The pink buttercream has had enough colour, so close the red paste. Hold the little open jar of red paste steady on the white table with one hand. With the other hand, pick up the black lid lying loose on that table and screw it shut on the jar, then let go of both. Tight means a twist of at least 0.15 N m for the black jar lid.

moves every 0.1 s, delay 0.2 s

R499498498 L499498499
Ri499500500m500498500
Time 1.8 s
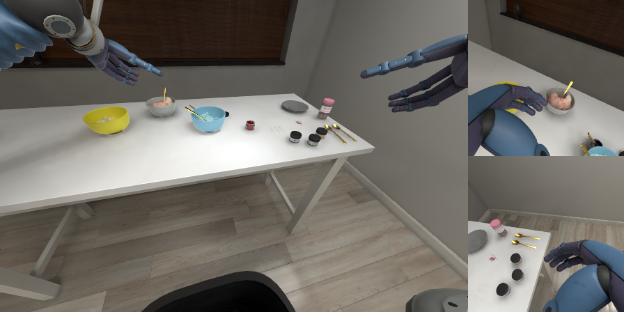C542 R581528338456568559589542519116t515473639i523611642m506611642r489611637e685527254 L433536378551563558583479449116t515527639i523389642m506389642r489389637e329547276

Ri497500500m499475498r500488501
Ri495500500m499442479r499450491
Ri494500500m500434453r500428464
Ri495500500m501456451r502441437
Rm502484465r502474447
hold
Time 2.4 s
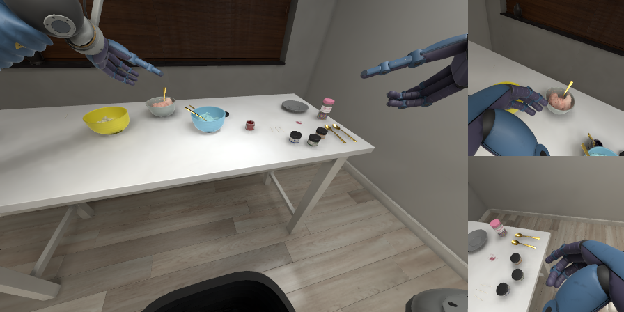C542 R581528338456568559589542519093t515473639i518611642m505551618r489557624e685527254 L433536378551563558583479449116t515527639i523389642m506389642r489389637e329547276

Rm500499492r501500493
Rr500500498
Li499500500m500502500
Li497500500m499521499r500512501
Li495500500m498554482r499550491
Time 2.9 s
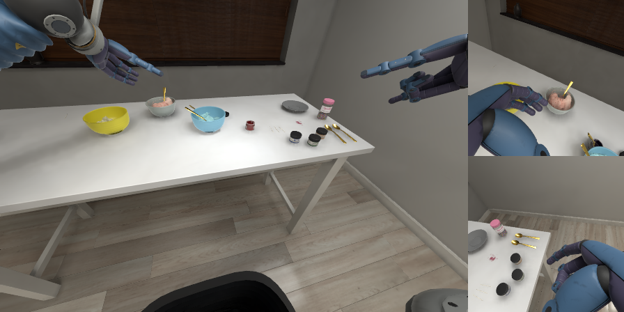C542 R581528338456568559589542519084t515473639i515611642m506534581r491531571e685527254 L433536378551563558583479449116t515527639i523389642m506389642r489389637e329547276

Li494500500m500566458r500572464
Li495500500m502547444r502559437
Lr502526447
L499499498r502505478
Lm500501495r501500493
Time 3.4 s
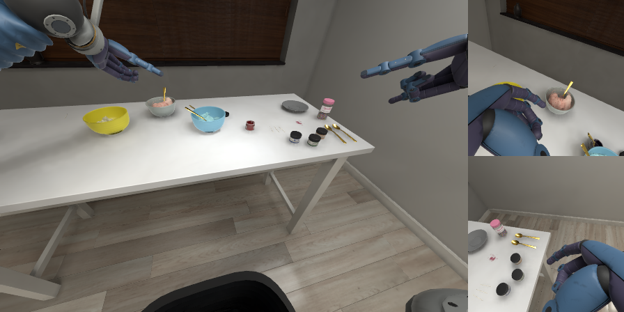C542 R581528338456568559589542519084t515473639i515611642m506534580r491531571e685527254 L433536378551563558583479449087t515527639i516389642m506461599r490464598e329547276

hold
L500498499
L502499499500500499500r500500499
L506500498499501497500e500500501
L510500497498502494500e500500501
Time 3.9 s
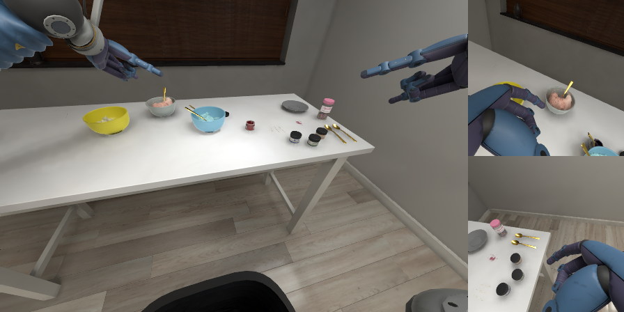C542 R581528338456568559589542519084t515473639i515611642m506534580r491531571e685527254 L433536378551563558583479449085t515527639i515389642m506466580r492469571e330547276

L514500496497503492500e502500503
L519501496497503490500e502498503
L523501495496503488500e503496504
L526501493494504486500e503496504
L530501492492504483500e504495505
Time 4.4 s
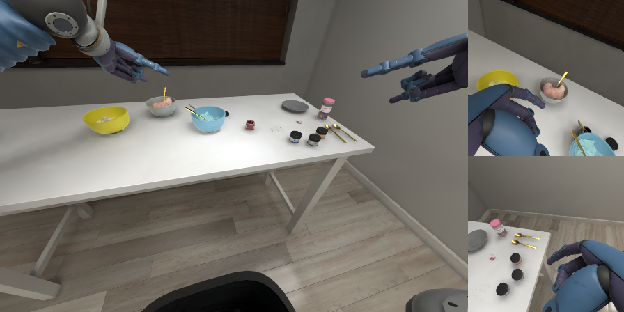C542 R581528338456568559589542519084t515473639i515611642m506534580r491531571e685527253 L440537377560559554579468447085t515527639i515389642m506466580r492469571e330546277

R499498499 L533499490491504481500e505495506
L535498488489504479500e505495506
L536496487487503477500e504494505
L538493485485502476500e505495507
L539490484483501474500e507493508
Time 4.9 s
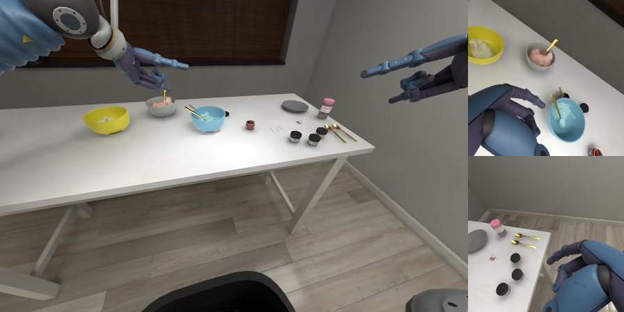C542 R581528338456568559589542519084t515473639i515611642m506534580r491531571e685527253 L458537372580544541560438450085t515527639i515389642m506466580r492469571e332543279

L538488484481500473500e506493507
L537485484478499472500e506493507
L536482484475498471500e507492508
L534479485473496471500e508490508
L531478488470495471500e508492509
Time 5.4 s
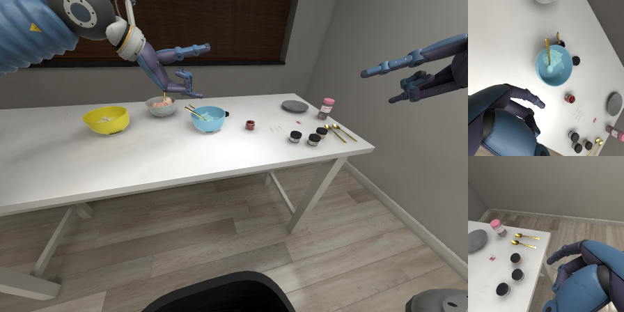C542 R581528338456568559589542519084t515473639i515611642m506534580r491531571e685527254 L480531364594513532521405477085t515527639i515389642m506466580r492469571e335538283

Re501500501 L529472492468494471500e509488508
L526475496466493471500e509490508
L522475500464492471500e510492509
L518475504462491472500e510490508
L515477508461490473500e511488508
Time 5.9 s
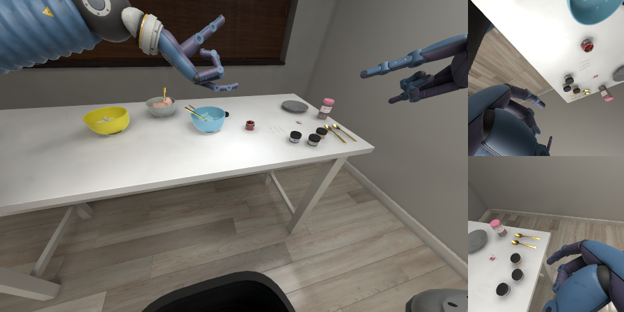C542 R581528338456568559589542519084t515473639i515611642m506534580r491531571e684527253 L496518360588484544469410531085t515527639i515389642m506466580r492469571e339531286

L512481512459490474500e509492508
L509482516459489475500e511491509
L507490519459488476500e510492508
L504494522459487477500
L502498523459487478500
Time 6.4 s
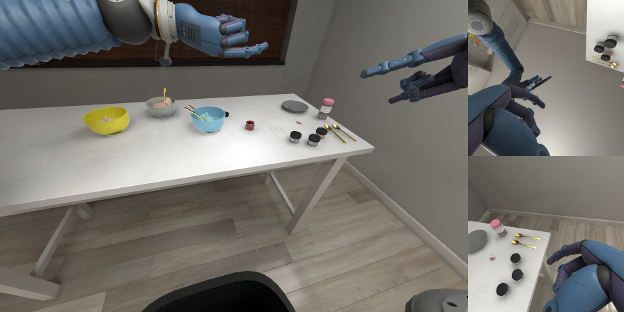C542 R581528338456568559589542519084t515473639i515611642m506534580r491531571e684527254 L503508368569489572428475565085t515527639i515389642m506466580r492469571e344524289

L500500523460487478500
L498506523460486479500
L497510522461485481500
L496513520463485482500e510488505
L494515517466484483500e509491505
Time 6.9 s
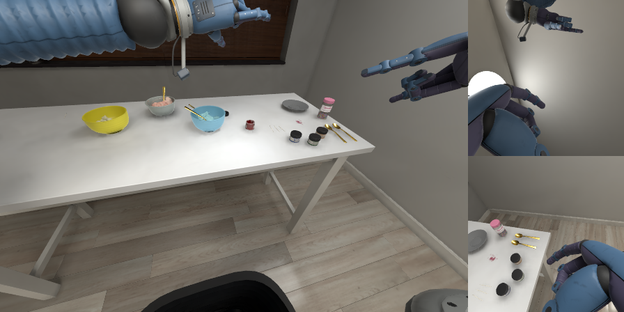C542 R581528338456568559589542519084t515473639i515611642m506534580r491531571e684526253 L504509381552526582421550535085t515527639i515389642m506466580r492469571e349517292

L492518516467484485500e509492505
L492520513469484486500e510491505
L493520511471484487500e510491505
L493519508473485488500e509491504
L492520505475485490500e509492504
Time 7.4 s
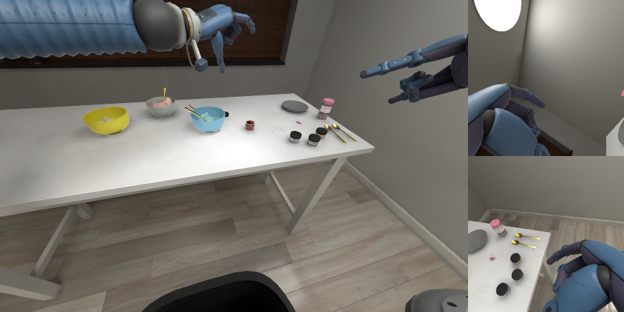C542 R581528338456568559589542519084t515473639i515611642m506534580r491531571e684527253 L500522391544561567440575471085t515527639i515389642m506466580r492469571e353512293

L492518503478486491500e508492503
L492517502481487492500e507492502
L492515501483488494500e507494503
L493513499485489495500e507494503
L494510498487490496500e507494503
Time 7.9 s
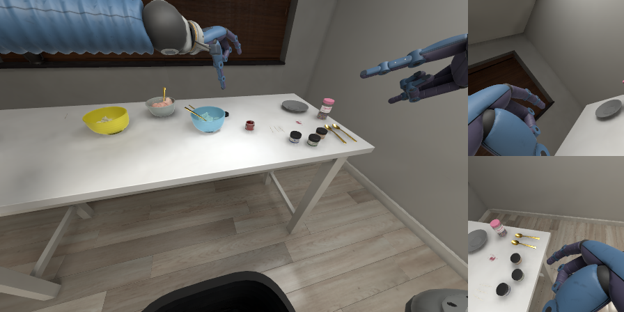C542 R581528338456568559589542519084t515473639i515611642m506534580r491531571e684526253 L497534393542578547467561428085t515527639i515389642m506466580r492469571e357507294

L495508498490492497500e506494502
L496506498493494497500e506497503
L497504498495496498500
L498501498497498499500
L499499499
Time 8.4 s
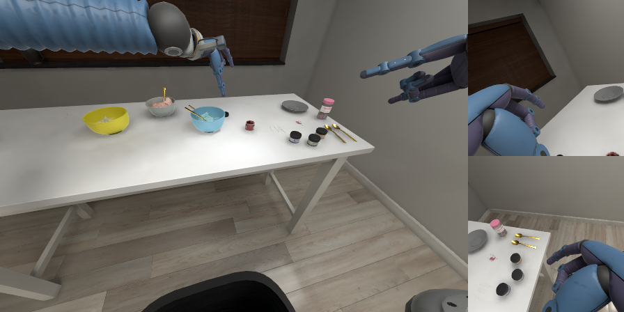C542 R581528338456568559589542519084t515473639i515611642m506534580r491531571e684526253 L494541393542584535486544411085t515527639i515389642m506466580r492469571e359504294

hold
hold
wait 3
L498497497
L498496497
hold
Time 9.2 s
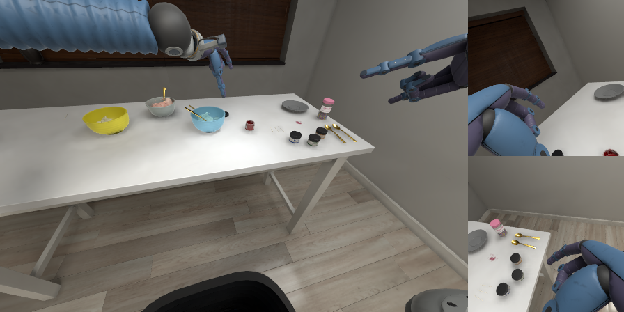C542 R581528338456568559589542519084t515473639i515611642m506534580r491531571e684526253 L494541393542584534487543411085t515527639i515389642m506466580r492469571e359504294

hold
hold
R494504511502499499500t500502501i500498500e497488497 L499503509499504503500t500498501i500503500
R488511524505498497500t500505502i500494500e494478500 L499506520498507507500t500495502i500506500
R484516533506498496500t500508502i500491500 L498508526498509508500t500492502i500509500
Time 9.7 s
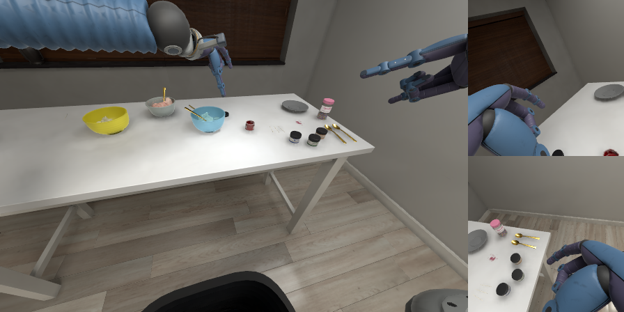C542 R580528339456567559589542519084t515473639i515611642m506534580r491531571e684526253 L493541393542584534486543411085t515527639i515389642m506466580r492469571e359504294

R482519537507497496500t500510502i500490500 L498508527499510508500t500490502i500510500
R481519539507497495500t500510502i500490500 L498510527499510508500t500490502i500510500
R481519539508497495500t500508502i500490500 L499508527498510509500t500492502i500510500e520502516
R480519539508497496500t500510500i500490500 L499508526498510509500t500490500i500510500e521507519
R480521539508497496500t500507499i500490500 L499509527499510509500t500493499i500510500e519516522
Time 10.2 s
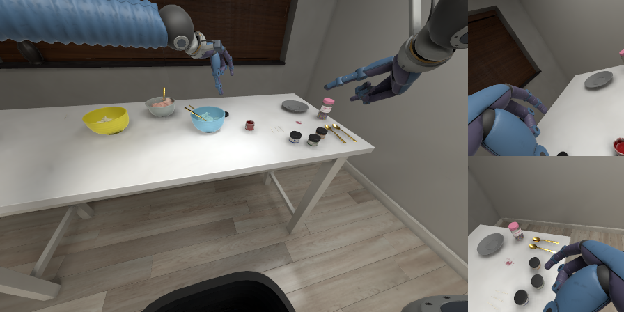C542 R572538358458564564591532527063t515486642i515596642m506534580r491531571e679511257 L492547407533591524465535413064t515514642i515404642m506466580r492469571e366502299

R477522537509496495500t500504499i500490500 L499509527499510509500t500495499i500510500e519522524
R474525534509496495500t500504500i500495500 L498509528499510509500t499495500i500505500e521524525
R472529529509496495500t500508498i500495500 L499510527498511509500t500493498i500505500e524526526
R469530524510496494500t500509500 L499510527498511509500t500492499e527524525
R467533517510496494500t500504500 L499514527498510509500e529524524
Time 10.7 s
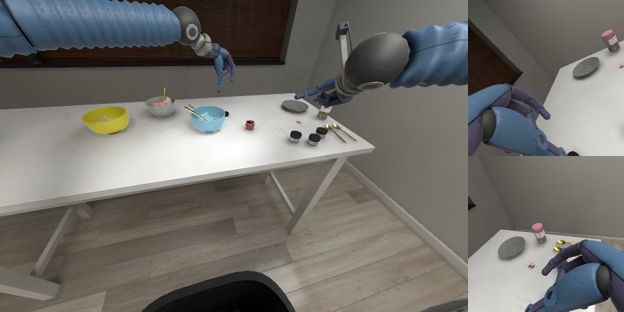C542 R561551378460558570591519536048t515495643i515582642m506534580r491531571e666493273 L492553421521597515444524421048t515505643i515418642m506466580r492469571e376510309

R465535512509496495500t500504501 L498518527498508509500t500499500e532523524
R463536507509496495500t500506501i501494499r500500499 L498523524497506508500t500495501i500506499m500500499r500499499e532521522
R463536503509496494500t500501500i500499500r501500500 L498528520496504507500t500499500i500501500m501500500e530520519
R464533501509496495500t500501500i500501500 L497527515496501506500t500499500i500499500
R468532500508496495500t499500500 L497526511496500505500m500501501
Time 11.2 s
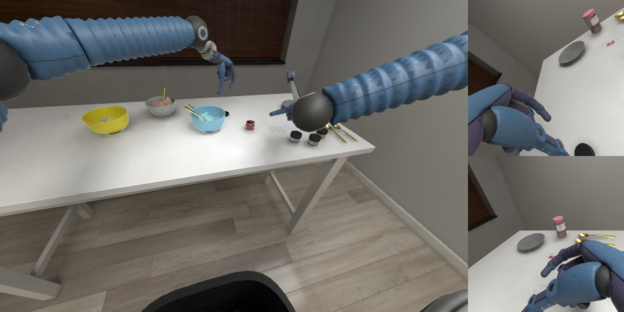C542 R543569386461551577590503544036t516504644i516576642m506534580r491531570e644482300 L491564435508600506429510430037t515497643i515424642m506465580r491468570e390521320

R473527500507497496500r499500500e463518549 L498520508497500504500
R478521500506498497500e478528541 L499516505498500503500
R488511500e491523525 L499508502
R496503499501499499500 L499502500
hold
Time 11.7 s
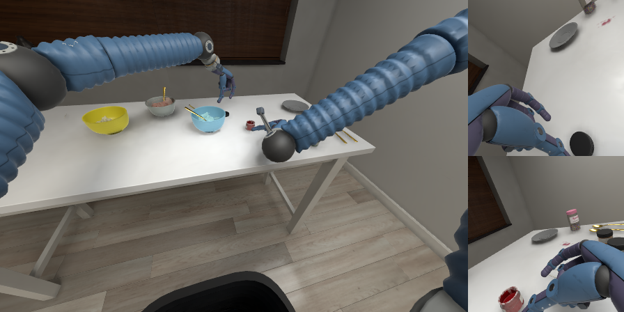C542 R529584387460544581587490548038t515503643i515579642m506534580r491531571e622486325 L490576440500600500428500430038t516497643i515422642m506466580r491468570e399527325

hold
hold
hold
R499498499
R499496498 L500498499
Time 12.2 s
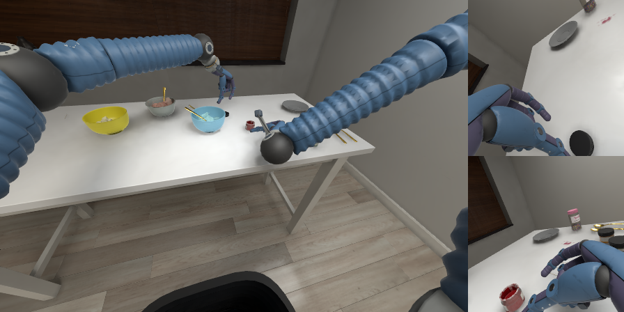C542 R529585387460544581587489549038t515503643i515579642m506534580r491531571e621489328 L489577441500600500429500430038t516497643i515422642m506466580r491468570e399528326

L500498499
hold
hold
R494504510t500499500i500501500e504521512
R489510521e501530520
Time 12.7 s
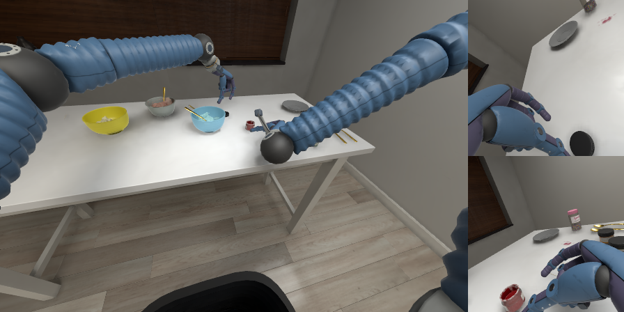C542 R528584387460544581587489549038t515503643i515579642m506534580r491531571e621488327 L490577441500600500429500430038t516497643i515422642m506466580r491468570e400528326

R488515527
R487514526t500501500
R487511521e490521518
R490508516e501528515
R495504508e504521509
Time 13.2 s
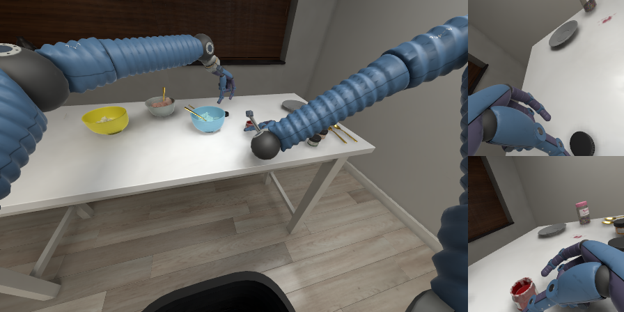C542 R523591399460544581587489549039t515503643i515579642m506534580r491531571e618497335 L490577441500600500429500430038t516497643i515422642m506466580r491468570e400528326

R499500502e501509504
hold
hold
hold
hold
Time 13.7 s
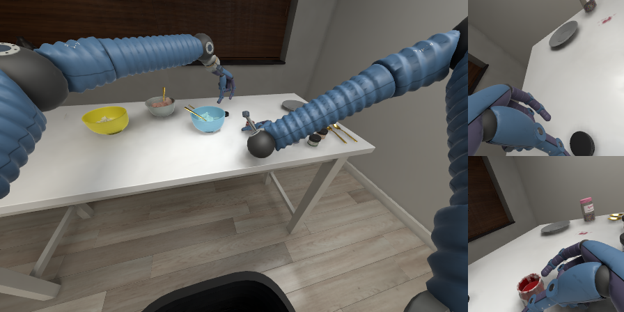C542 R521593402460544581587489549039t515503643i515579642m506534580r491531571e619503338 L489577441500600500429500430038t516497643i515422642m506466580r491468570e399528326

R497501502t500503500i500497500
R496502504501500501500t500504501i500496500m500500499r500501499
R497501503t500501500i500499500m500500501r501500500
Rt499503500i500498500m500500501
Rt499506500i500495500r500500501
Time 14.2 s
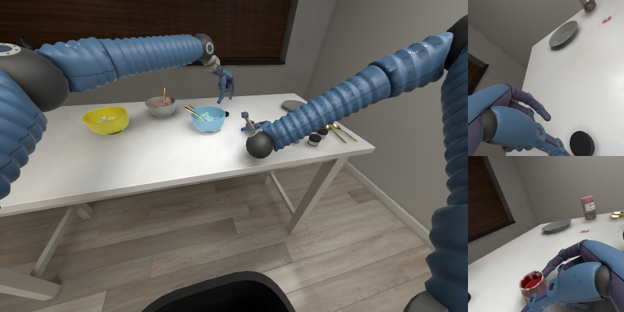C542 R520594404460543581587490549035t516506644i515576642m506535580r491532570e618504339 L490577441500600500429500430038t516497643i515422642m506466580r491468570e400528326

R499499499t499510501i500491500
Rt500511500i500490500
Rt499512500i500489500
R500499499500500500500t500510501i501490497m501499498r500500498
Rt499519501i502477491m501500496r500500496
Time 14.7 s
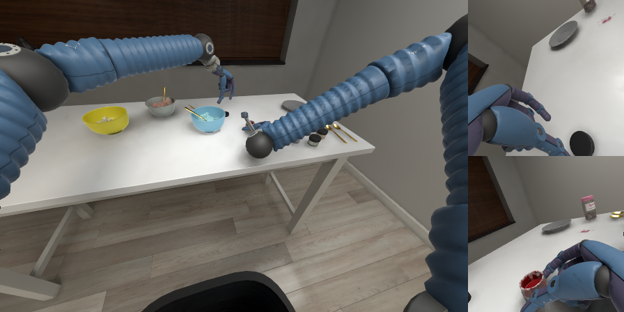C542 R520594404460543581587490549024t516514644i515570643m506536580r491531571e617504340 L490577441500600500429500430038t516497643i515422642m506466580r491468570e400528326

Rt500531500i503468486
R499498499i503470488m500500496r500501496
Rt500533498i504468487m500500496r500501496
Rt500532498i504467487
Rm500500496r500501497
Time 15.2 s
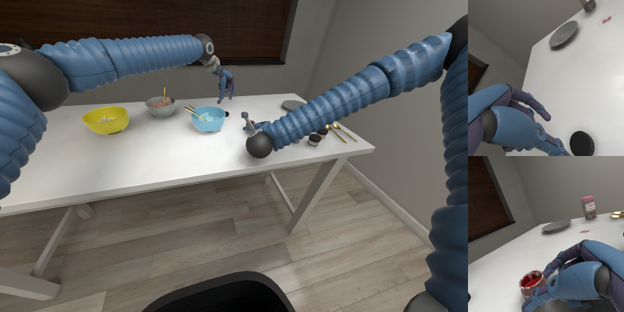C542 R520594404460543581587490549020t516517645i516569642m506536578r491532566e617504340 L490577441500600500429500430038t516497643i515422642m506466580r491468570e400528326

Rt501527499i500469488r500501497
Rt501520500i498475491m501500496r500501497 L499500498t499498500i500501500
Rm501500496r500501497 L499508496i500502500m500500499
Rt502520500r500501497 L499517494t499496501i500504500m500500497r500500498
Rm500500496r500501498 L499523493t499500500i500500501m500501500r500501501e498511502
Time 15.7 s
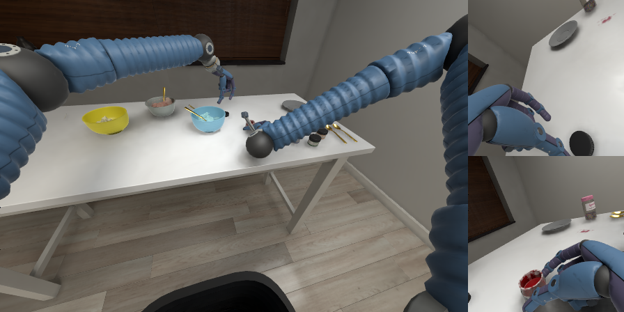C542 R520594404460543581587490549021t515517645i517570643m506537575r491534561e618504339 L490578441500600500429500430037t516496643i515422642m506465580r491468570e400528326

Rt501522500i502473491m500500496r500501498 L499524492t499495501i500503500m500501499r500500499
Rt501526500i502470489m500500496r500501499 L499521495500500500500t500499500i500499500m500501501r500500501
Rt500518500i501477492m500500496r500501499 L499520497
Rt500512500i501481494 L500514498
Rt500516500i502478493m500500497 L500509498
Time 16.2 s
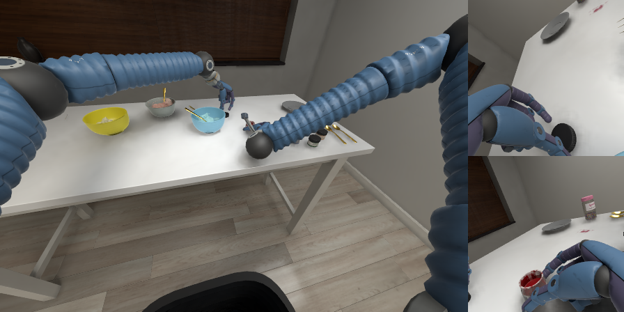C542 R520595404460543581587490549020t516518646i515569643m506537570r491536558e617505340 L489591438500600500429500430034t515494644i515424642m506465580r491468570e396532326

Rt501521500i503475491m501500497 L499504499t499500500
Rt501525500i503472490 L499500499
Rt500517500i501479493m500500497
Ri501478493m500500498 Lt499499500i500502500
Rt501521500i502475491 Lt499495500i500505500
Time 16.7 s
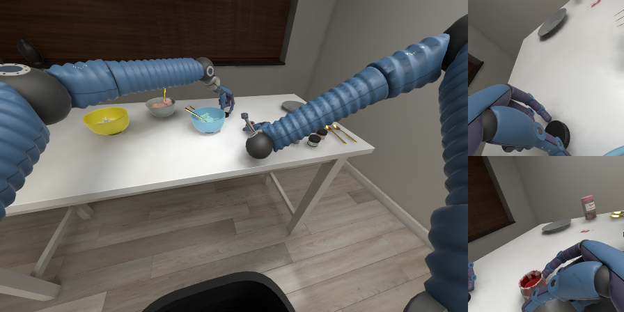C542 R520595404460543581587490549021t516517645i516569643m507537567r491536557e617505340 L490594438500600500429500430035t515495644i515423642m506465580r491468570e396535326

Rt501525500i502472490 Lt499492500i500508500
Rt500517500i501479493 Lt499488501i500511500
Rt501517500 Lt499498501i500502500
Rt500521500i503475492 Lt500494501i501505498m500501498r500500498
Rt501525500i504473490 Lt500489501i501509497m501500496r500500496
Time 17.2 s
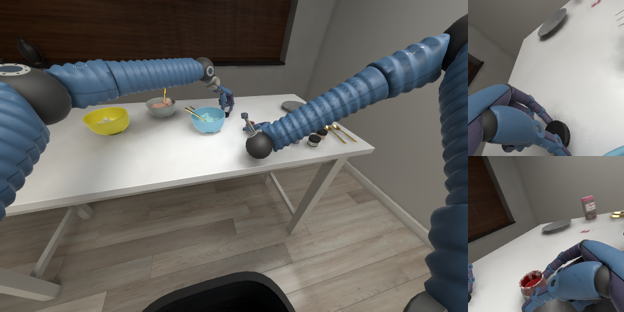C542 R520595404460543581587490549022t516516645i514569642m507538567r491536557e617505340 L490594438500600500429500430027t515490644i515430643m506465580r491468570e396535327

Rt501529499i504470488 Lt500487501i501510497
Rt501532498i504467486 Lt500487501i501510498m500500496r500500496
Rt500523499i501473490 Lt500487502i501511498m500500496r500499496
Rt500520500i500475491 Lm500500496
Rt501520500 Lt500487501m500500496r500499497
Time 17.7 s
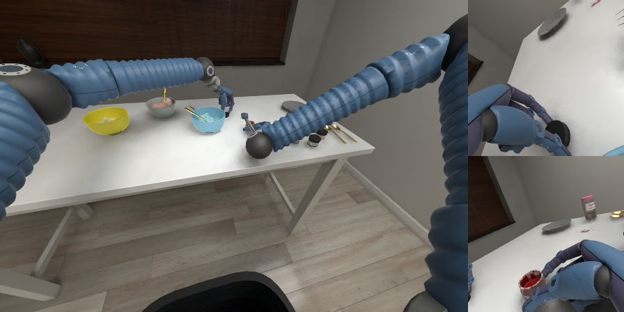C542 R520595404460543581587490549021t516518645i518569643m507538566r491536557e617505340 L489594438500600500429500430027t516489644i515431642m506464577r492468565e396535327

Rt501523500i503474491 Lm500500496r500499497
Rt501528499i503470488 L500498499
Rt501532499i503467487 L501489497m501500496r500499497
Rt501528499i503470488 L503479495e505490500
Rt501531499i504467487 L506468492m500500496r499498498
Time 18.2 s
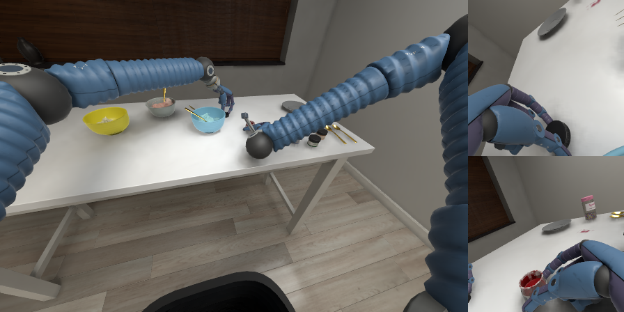C542 R520595404460543581587490549021t516517645i514569642m507538566r491536557e617505340 L490594438500600500429499430026t515488644i515431642m506464572r491466560e396535327

L510463487
L518467479m500499496
L526478471501499500500e505481497
L532489465501498499500e504481496
L534494463501498499500e506483497
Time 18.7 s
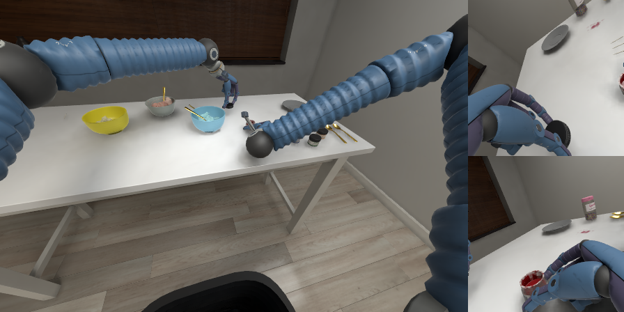C542 R520594404460543581587489549020t516518646i512569642m507538566r491536557e618504339 L496579431500600500429500430026t515488644i515431642m506463567r490464558e396525324

Rt499530498i506467487 L534497463501498499500e507486498
L533499464e509486498
L530498467500499499500e511487499
L525500472500498498500e511490500
L515505482
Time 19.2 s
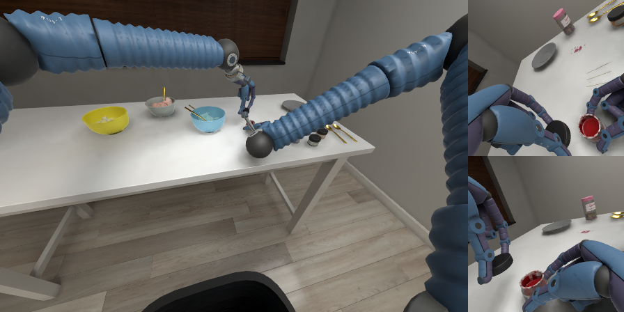C542 R520594404460543581587489549020t515518645i513569642m506538566r491536557e617504340 L514577413501600502431502428026t515488644i515431642m506462567r490464558e398514321

L506510491
L501508497
L500502498
hold
Rt499530498
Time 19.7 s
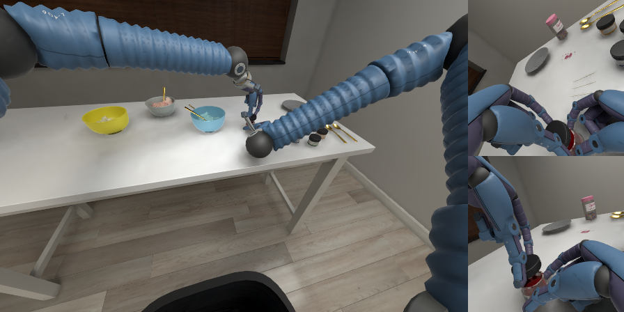C542 R520594404460543581587489549020t515518645i513569642m506538566r491536557e617504340 L520581407502600502432503427026t515488644i515431642m506462567r490464558e401511321

hold
hold
hold
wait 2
L498499498501500500500
L497501497
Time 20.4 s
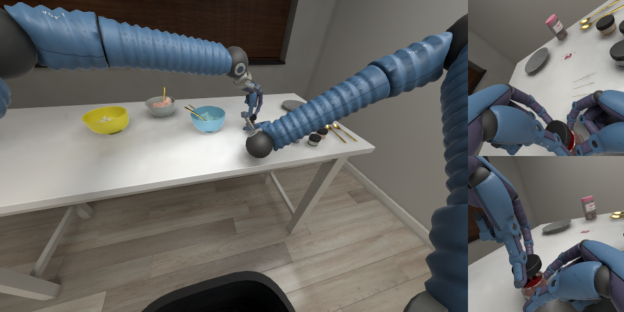C542 R520594404460543581587490549021t514518645i513569642m506538566r491536557e617504340 L520581406503600502432503427026t515488644i515431642m506462567r490464558e401511321

L497502497
Rt499530498 L498503498
L498503499
L499504499
L499503499
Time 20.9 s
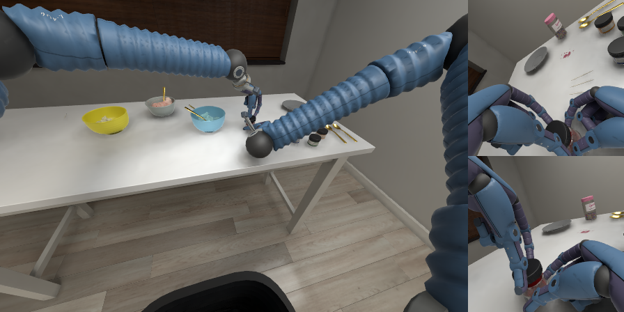C542 R520594404460543581587489549021t514517645i513569642m506538566r491536557e617504340 L520582406502600503432504427026t515488644i515431642m506462567r490464558e400511321

L499502498
L499501499
L500500500
L501500500
L501500499499500501500
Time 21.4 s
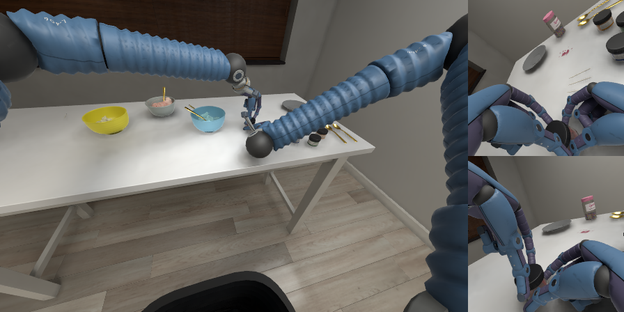C542 R520594404460543581587490549021t514517645i513569642m506538566r491536557e617504340 L519585406502600503432504427026t515488644i515431642m506462567r490464558e399512321

L500501499498500502500t501489501
L500501500498500503500
L500501499498500503500
L500500499497500502500
Rt498530499 L500500500498500502500
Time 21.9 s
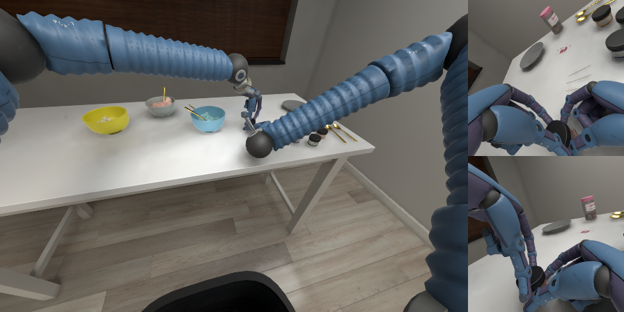C542 R520594404460543581587490549021t514517645i513569642m506538566r491536557e617504340 L520586406499600500432500427026t516488644i515431642m506462567r490464558e401513322

hold
L500499499
hold
L499499499
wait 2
L500499499500513500500t500486501i500513496m500501499e498519506
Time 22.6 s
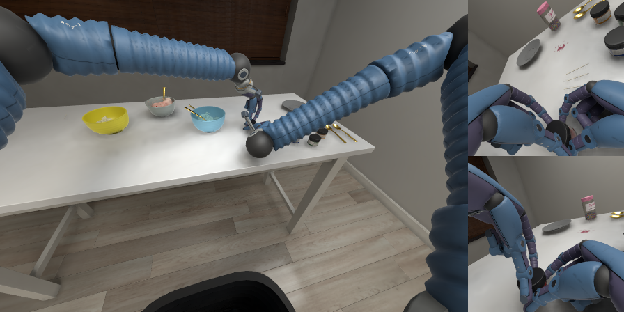C542 R520594404460543581587490549021t513518645i513569642m506538566r491536557e618504340 L520587406497600498432496427027t516488644i515431642m506462567r490464558e404514323

L500499499500526500500t500485501i501514496
L499500499500535499500t500483501i501516495
L499500499500539499500i502516496e503554515
L499500499500543500500
L500499499500545500500e525544515
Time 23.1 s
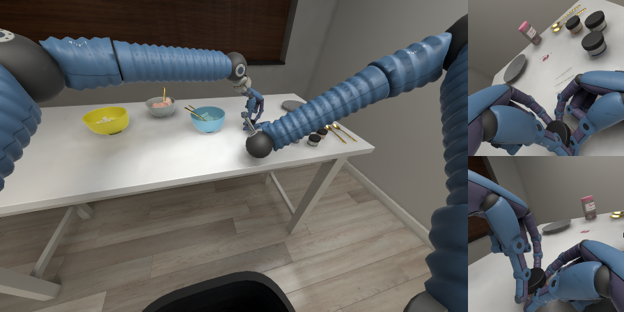C542 R520594404460543581587490549020t513518645i513569642m506538566r491536557e617504340 L520587407496600499413496451026t516488644i515431642m506463566r490464558e401526326

L500500499499547500500
L500500498499549500500e544526513
L500500498499550500500
L500499498500550500500e557510510
L499500498500546501500e555496506
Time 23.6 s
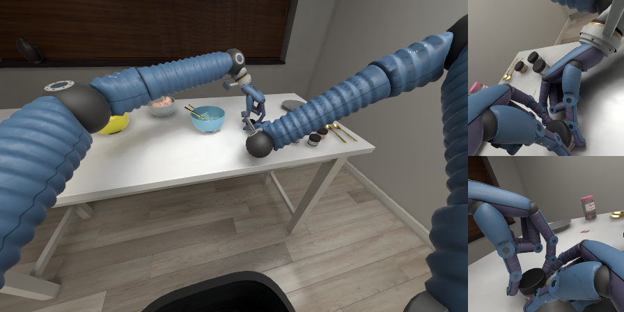C542 R520594404460543581587490549020t513518645i513569642m506538566r491536557e618504339 L520587407497600502405496532026t516487644i515431642m506463566r490464558e413544332

L499499498500539501500e549488503
L499499498500527501500t500492501i501508498
Lt501500500i500500501
Lt500501500i500499500
R498500499 L498497499500499501500
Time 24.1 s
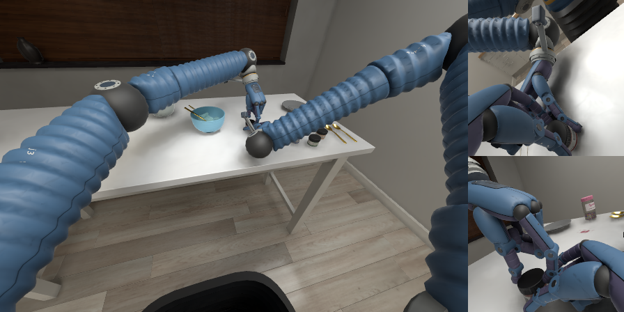C542 R520594404460543581587490548021t513518645i513569642m506538566r491536557e617504340 L520587407499600504453496588026t516488644i515431642m506463566r490464558e434543335

L499496498500494500500t499501500i500500499
R499500499 L500494498500488500500i500499500
L499494499500476500500t499503500i500497500e481498498
L499495499500460500500t500502500m500500501r500500501e465496497
R499500499 L498497499500448500500t499501500m500501502r500502506e453493494
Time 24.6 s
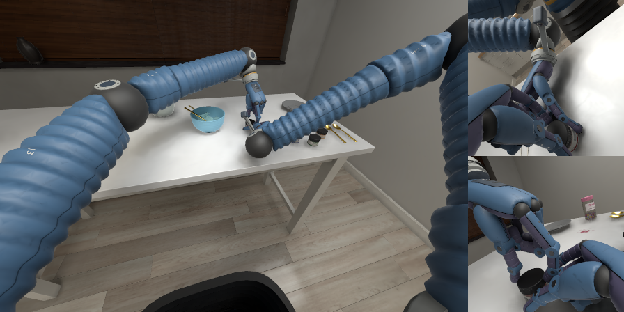C542 R520594404460543581587490549020t513518645i513569642m506538566r491536557e617504340 L520586406499600504446496584029t516490644i515429642m506463566r490464558e432543335

L498497499500445499500m500502509r501504508
L499497499501446499500m500501506r501503508e457481488
L500498499501449499500m500503507r500502506e468469487
R500500499 L500497498501452499500m500502505r500500504
L499499498501455499500m500502505e491455486
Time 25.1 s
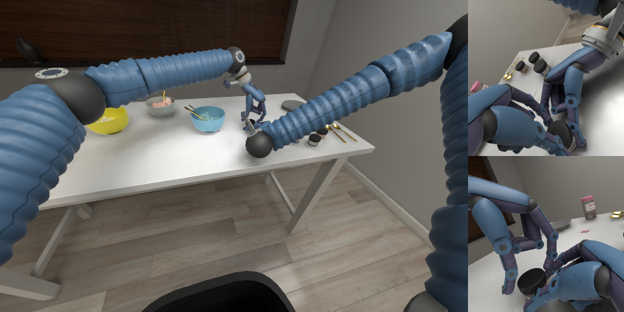C542 R520594404460543581587490549020t513518645i513569642m506538566r491536557e617504340 L520586406495600501401495512031t516492644i515426642m506465572r491468566e409536330

Rt497529498 L499497499501458499500m500500503r500500501e503444483
L499499499501464499500t499497500i500504500m500499505r500500501
Rt497521499i505473491 L499504499500473500500t498494500i500507500
Rt497522499 L499502499500483500500t499491500i500505500
Rt497526499i505470489 L499501499t499495500i501500500e509491498
